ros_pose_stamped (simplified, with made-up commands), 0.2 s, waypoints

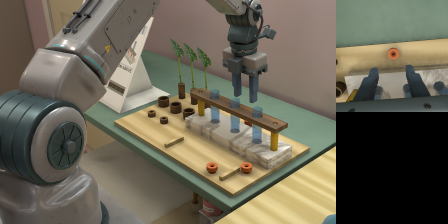R 691 174 108, 5 0 -100, -2 -100 0, 44. Camera -136 -553 624, 55 70 -45, 77 -64 -7
pose: {position: {x: 0.6910, y: 0.1744, z: 0.1080}, orientation: {x: -1.000, y: 0.009, z: -0.027, w: 0.000}}
gripper: {position: 0.0440}

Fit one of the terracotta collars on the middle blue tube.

pose: {position: {x: 0.7040, y: 0.1704, z: 0.0689}, orientation: {x: -1.000, y: 0.009, z: -0.005, w: -0.001}}
